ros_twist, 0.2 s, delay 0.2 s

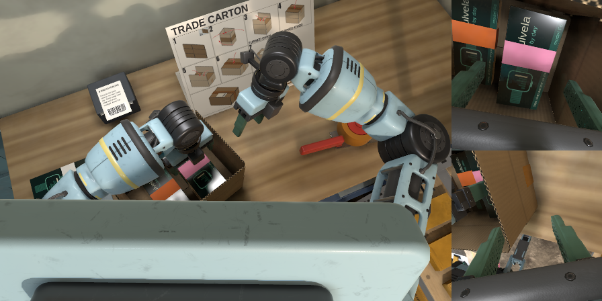R 468 -245 245, -10 30 -95, 30 -90 -32, 60. L 471 -96 159, 1 0 -100, 28 -96 1, 98. Base. Camera 181 -77 967, 32 -12 -94, -38 -93 -1

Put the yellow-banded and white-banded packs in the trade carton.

right_twist: {linear: {x: 0.000, y: 0.000, z: 0.000}, angular: {x: 0.00, y: 0.00, z: 0.00}}
right_gripper: {position: 0.060}
left_twist: {linear: {x: -0.013, y: 0.142, z: 0.161}, angular: {x: 0.02, y: -0.04, z: -1.02}}
left_gripper: {position: 0.098}
cmd_vel: {linear: {x: 0.000, y: 0.000}, angular: {z: 0.00}}
